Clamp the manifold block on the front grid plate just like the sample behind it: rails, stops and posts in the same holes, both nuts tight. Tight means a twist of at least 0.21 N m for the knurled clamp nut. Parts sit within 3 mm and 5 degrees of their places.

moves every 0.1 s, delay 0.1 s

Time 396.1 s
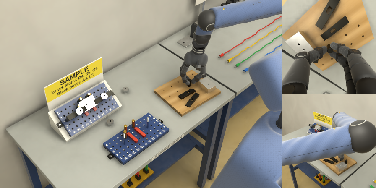C544 R562809594491600500400491504007t500483677i515513679m485512679e674695598

R500496498t500507497i500494498
R500491498
R499485499
R499481498501500500500t500505498m500497499
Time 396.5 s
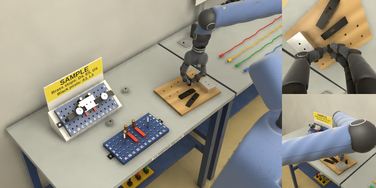C544 R562807594491600500400491504005t500484676i515512678m485512678e674695597

R497480494505500502500e505490495
R494480488510501505500t500506498i500494498m500496499
R486480475515501508500t500507497i500493497m500496498
R477482463518501510500m500495498
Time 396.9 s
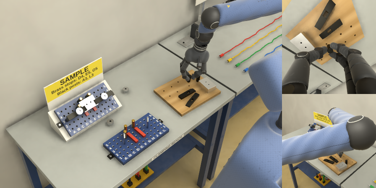C544 R560799591486599510401486504005t500484676i515512678m485512678e676690595

R470487453516501511500m500496498e469484500
R466492449510501510500i500493498e458482500
R465495448503501508500e454485499
R464497448498500506500e452490498
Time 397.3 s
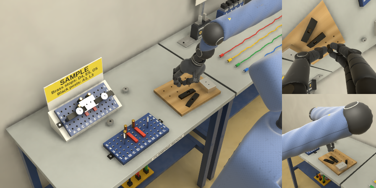C544 R547795572473592529404471501005t500485676i515512678m485511677e662682595

R465498448495500504500e453493498
R465500448494500502500e451495498
R463502448491500499500e449498496
R464504450488500495500e451501495
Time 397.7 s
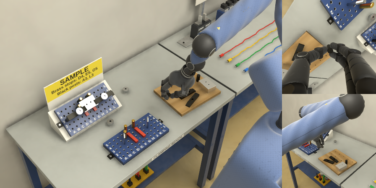C544 R531795551469592524406467504005t500485676i515512678m485511677e638677593

R467508456486499490500e452505495
R473511464486499487500e456510496
R481513477489500489500e467514498
R490513487493500492500e479514501
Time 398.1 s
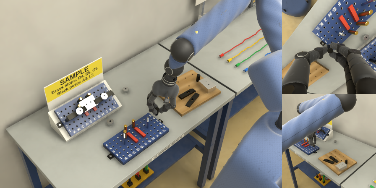C544 R519799533483598506402483509005t500485676i515512678m485511677e615677590

R497508495496500496500e492510502
hold
hold
hold
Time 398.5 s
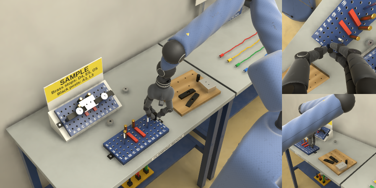C544 R517803531489599501401488510005t500485676i515512678m485511677e609680589

R499501499499500499500
R500504499498500499500
R500506499
R500507499
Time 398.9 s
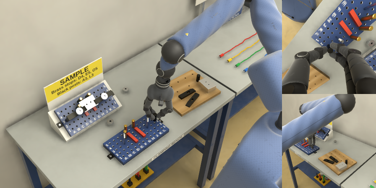C544 R517804531489599499401489510005t500485676i515512678m485511677e609681590

R500509499
R500510499
R500506499
hold
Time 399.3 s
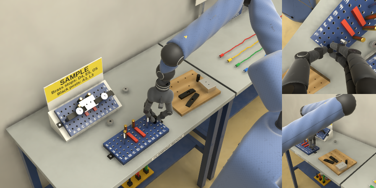C544 R517809531489599499401489510004t500485676i515512678m485511677e608684591

hold
hold
R499501498500500499500t500503499i500496499m500498500
R499502498t500499500i500499500m500499500
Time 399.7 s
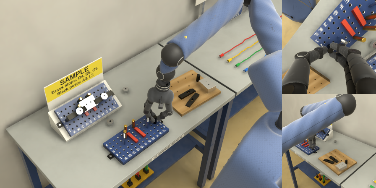C544 R517809531489599499401489510004t500485676i515512678m485511677e608685591

R500502499t500498500i500502500m500502500
R500502499t500497500i500503500m500503500
Rt500497500i500504500m500505500
Rt500495500i500508499m500507500
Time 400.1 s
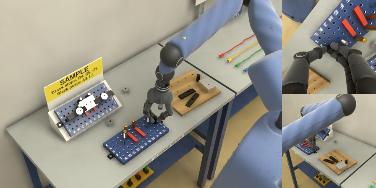C544 R517810531490600499401490510010t500482676i515514679m485514677e608685591

Rt500497500
Ri500504500
hold
R500497499
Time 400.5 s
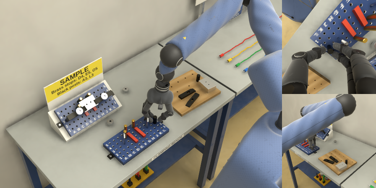C544 R517810531490600499401490510019t500479676i515521678m485520677e607685591

R500488499m500501501
R501477500501500501500t500499501e511487498
R506471505504499506500e524481498
R513472512509498511500
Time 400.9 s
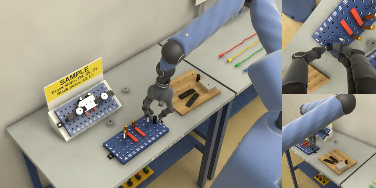C544 R518803532488599500401488510020t500478676i515521678m485521678e610682591

R524477525513497513500
R533482537516497513500t500498500i500502500m500502500
R537488544516496509500e560500508
R537492546514495505500e558503505
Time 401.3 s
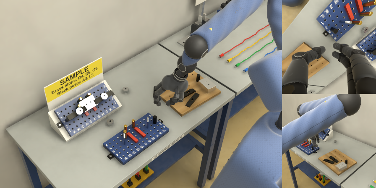C544 R529794545470594518405469501022t500477677i515522678m485522678e629676592

R537496546512495500500e557507505
R538497546510495497500e556511504
R537499546509495495500e554514503
R537499547508495494500e554517502
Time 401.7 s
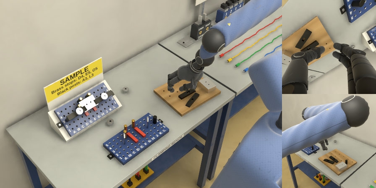C544 R544793565468590530405470488025t500476677i515523678m485523678e654678594

R538501547505495492500e554519500
R537502548501495491500e553518497
R536504548494495489500
R534505546487495487500
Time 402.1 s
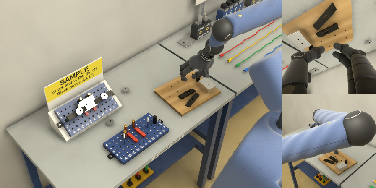C544 R561794586475592531404481480025t500476677i515523678m485523678e677685593

R529508541482495488500
R522511532481496490500e511514502
R514512520485497493500e500508503
R507511510490498495500
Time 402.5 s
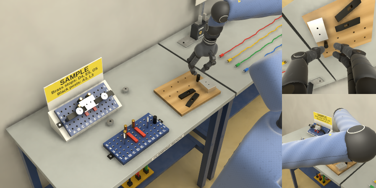C544 R573799602489599504403490476025t500476677i515523678m485523678e688693593

R502506503
R501501499499501499500
hold
R500498499500500500500
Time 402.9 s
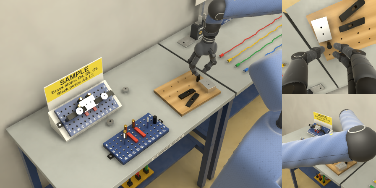C544 R574801603492600498403491476025t500476677i515523678m485523678e687694594

hold
R499499499
R499500498
R499506498
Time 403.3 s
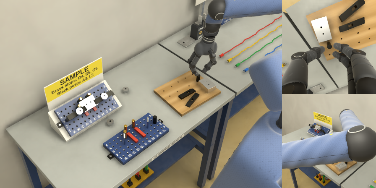C544 R574801603492600497403491476025t500476677i515523678m485523678e687694594

R499513498
R499517498
R499515498t500505500i500495500m500495500
R500509498t500506500i500494500m500494500
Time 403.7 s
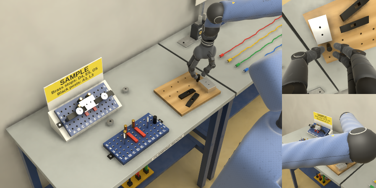C544 R574807603492600497403491476024t500476677i515523678m485523678e686697595

R500502499t500506500i500494500m500494500
Rt500506500i500494500m500494500
Rt500506500i500494500m500494500
Rt500506500i500494500m500494500
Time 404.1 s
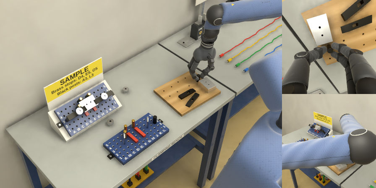C544 R574809603492600498403491476010t500483677i515515679m485515679e686698595

Rt500500499i500499499m500497499
Rt500504498i500497498m500497498
Rt500507497i500495498m500496498
Rt500510496i500494498m500495498
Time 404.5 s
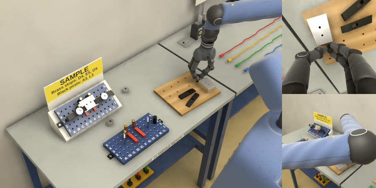C544 R574809603492600497403491476006t500484677i515514678m485513678e686698595

R500495498i500494498
R500491498m500494498
R500485498i500493498e502494497
R500480499e502491496
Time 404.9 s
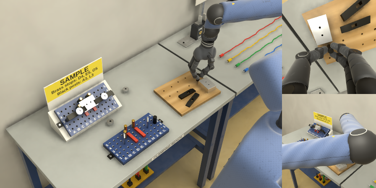C544 R574807603492600497403491476005t500486676i515513678m485513678e686698595

R500474499e503490496
R498468497501500500500e503489496
R490461487507500502500e502484494
R481459474513501505500e498479492
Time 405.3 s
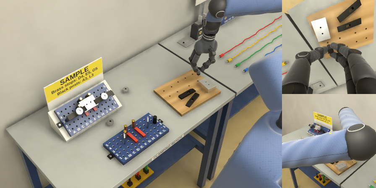C544 R573796603491600499403491476004t500486676i515513678m485513678e687693593

R471465462516501507500e488477494
R463476454516501508500e475478498
R459485451513501508500e465479501
R458490450509500509500e460482501
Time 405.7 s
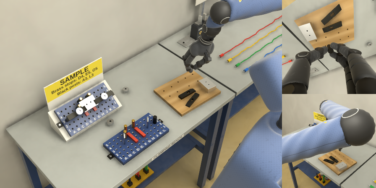C544 R560783587481596522404487475004t500486676i515513678m485513678e681682591

R459492451505500508500e459484501
R460494451501499507500e456486499
R459495450498499506500e454488498
R459496451497499505500e454491498
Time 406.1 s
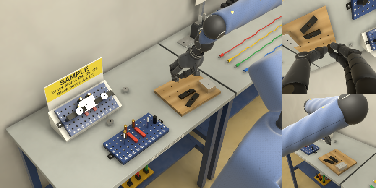C544 R542781567471592528406479474004t500486676i515513678m485513678e660673590

R459497451496499504500e453493497
R459497451495499504500e453494496
R458498451495499503500e452495495
R458499451495499503500e452498493
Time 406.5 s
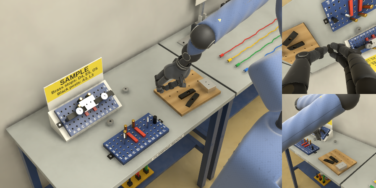C544 R524780547466591523407472475004t500486676i515513678m485513678e637667588

R458500452495499503500e453500492
R458499452494499502500e453502491
R458500452493499500500e451503488
R458501452492499498500e451505486
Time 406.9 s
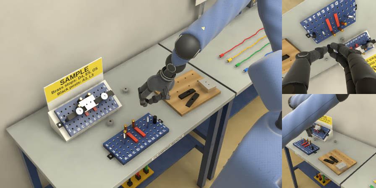C544 R506780526464592516408468476004t500486676i515513678m485513678e613665582

R457502452492498495500e448506483
R457503452492499492500e444509479
R457506452492499489500e441511475
R459511454493499488500e441513472
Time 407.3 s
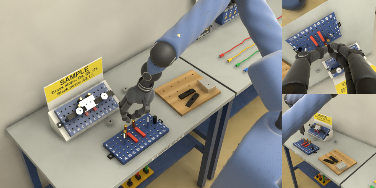C544 R488782506473596505406475478004t500486676i515513678m485513678e589666574

R469524465495499490500e449520478
R480536478497500493500e461527489
R491537490e476527499
R498531496499500500500e487522503
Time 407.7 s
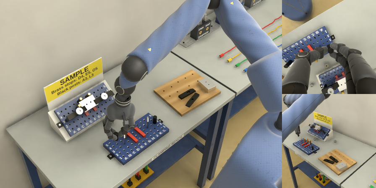C544 R476794493487599499403487479004t500486676i515513679m485513678e567673563

R501522499
R501514499
R501506499
hold
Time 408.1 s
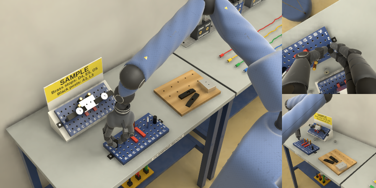C544 R476803493487599498403486479004t500486676i515513679m485513678e562680564

R500499499
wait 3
R500500500
R500502502499500500500
R500505501
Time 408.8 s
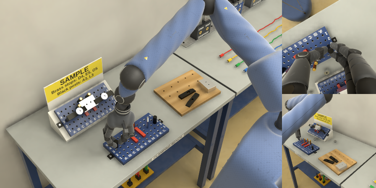C544 R476804493486599498403486479004t500486676i515513679m485513678e562680565

R500507500
R500509498
R500511498
R500507499
